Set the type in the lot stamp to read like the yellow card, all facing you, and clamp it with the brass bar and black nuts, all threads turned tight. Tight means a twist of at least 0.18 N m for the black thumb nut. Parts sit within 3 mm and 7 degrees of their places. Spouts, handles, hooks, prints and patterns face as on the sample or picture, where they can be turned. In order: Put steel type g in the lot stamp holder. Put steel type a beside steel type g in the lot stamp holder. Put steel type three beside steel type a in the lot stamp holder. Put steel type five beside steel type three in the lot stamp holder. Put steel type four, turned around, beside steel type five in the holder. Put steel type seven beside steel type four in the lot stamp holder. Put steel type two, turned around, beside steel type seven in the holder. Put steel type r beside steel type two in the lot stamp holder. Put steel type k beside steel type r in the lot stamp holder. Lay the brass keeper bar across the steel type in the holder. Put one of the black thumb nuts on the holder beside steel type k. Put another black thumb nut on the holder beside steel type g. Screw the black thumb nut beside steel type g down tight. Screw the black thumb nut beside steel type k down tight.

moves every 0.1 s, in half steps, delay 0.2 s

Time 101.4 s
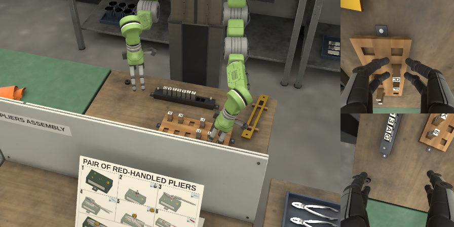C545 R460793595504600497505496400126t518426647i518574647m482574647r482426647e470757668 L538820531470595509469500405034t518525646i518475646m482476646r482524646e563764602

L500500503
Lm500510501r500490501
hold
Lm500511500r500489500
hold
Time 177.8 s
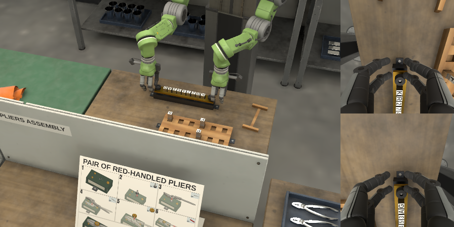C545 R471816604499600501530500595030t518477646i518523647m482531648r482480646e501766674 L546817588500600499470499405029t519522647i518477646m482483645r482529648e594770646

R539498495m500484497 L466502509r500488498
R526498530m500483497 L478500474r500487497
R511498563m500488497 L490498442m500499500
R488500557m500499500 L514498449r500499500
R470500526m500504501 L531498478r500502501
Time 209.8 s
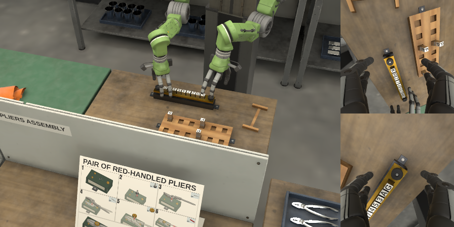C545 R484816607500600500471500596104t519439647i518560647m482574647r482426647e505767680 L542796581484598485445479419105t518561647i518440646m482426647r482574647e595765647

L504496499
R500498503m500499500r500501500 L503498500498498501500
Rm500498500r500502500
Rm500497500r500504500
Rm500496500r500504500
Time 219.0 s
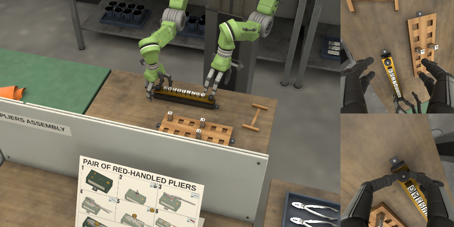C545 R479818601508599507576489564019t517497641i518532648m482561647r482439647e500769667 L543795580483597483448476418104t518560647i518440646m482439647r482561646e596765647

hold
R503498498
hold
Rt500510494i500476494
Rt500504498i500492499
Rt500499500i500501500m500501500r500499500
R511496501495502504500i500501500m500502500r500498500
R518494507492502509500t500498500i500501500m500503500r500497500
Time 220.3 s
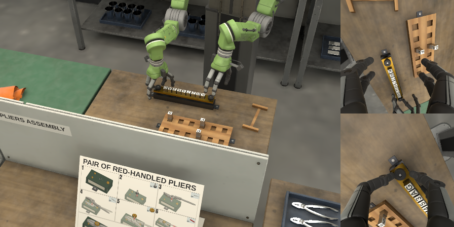C545 R482816602500600500580500560037t517485643i518537648m482567647r482433647e503772674 L543795580483597483448476418104t518560647i518440646m482439647r482561646e596765648

R484444495492484506500t501471501i500515499r500499500
R475446494488478507500t501488500
R469456493485474509500
R469464493482472509500
R471468495483474508500
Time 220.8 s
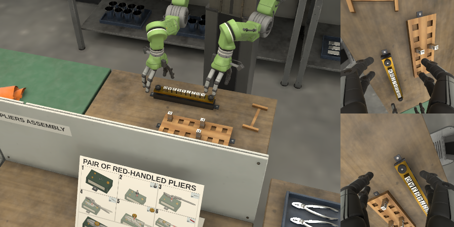C545 R479804601496600494573507568103t518439646i518559647m482574647r482426647e503768674 L543795580483597483448476418104t518560647i518440646m482439647r482561646e596765647

R476474496486480505500
R482480496491486505500
R490486497492490503500
R493490498494494502500
R496494501497496500500
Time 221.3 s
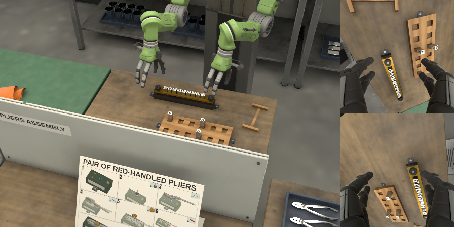C545 R472796599493598480557520580105t519439646i518560647m482574647r482426647e502768676 L543795580483597483448476418104t518560647i518440646m482439647r482561646e596765647

R497494500498496501500
R498496501
Rm500498500r500502500
Rm500497500r500503500
Rm500496499r500504499
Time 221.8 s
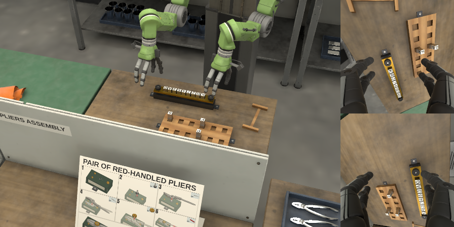C545 R470795598493597477553523581105t519439646i518560647m482572647r482428647e502768676 L543795580483597483448476418104t518560647i518440646m482439647r482561646e596765647

Rm500496499r500504499
Rm500497499r500504499
Rm500497500r500504500
Rm500496500r500504500
Rm500496500r500504500
Rm500495500r500504500
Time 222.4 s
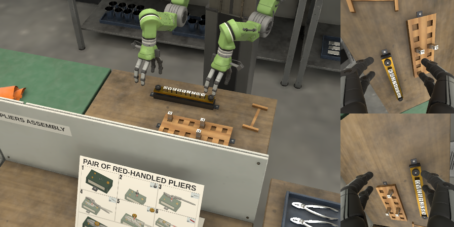C545 R470795598493597477553523581105t519439646i518560647m482566646r482434646e502768676 L543795580483597483448476418104t518560647i518440646m482439647r482561646e596765647

Rr500503500
hold
hold
hold
hold
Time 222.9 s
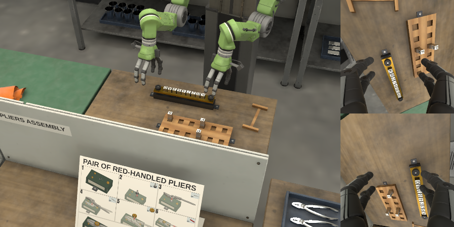C545 R470795598493597477553523581105t519439646i518560647m482561646r482439646e502768676 L543795580483597483448476418104t518560647i518440646m482439647r482561646e596765647

done
